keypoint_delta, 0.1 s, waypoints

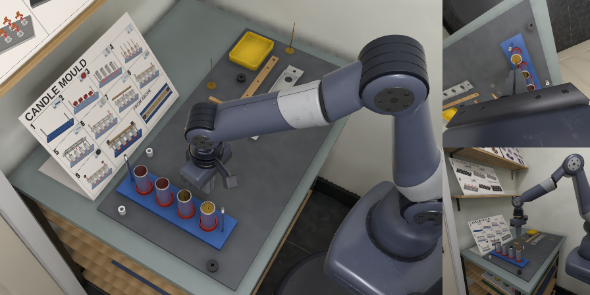R -20 952 537, 0 100 0, -63 0 -78, 2. Base. Camera 1166, 1 83 56, 100 -1 0

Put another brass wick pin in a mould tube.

R499515501497499496503499503 B500499500
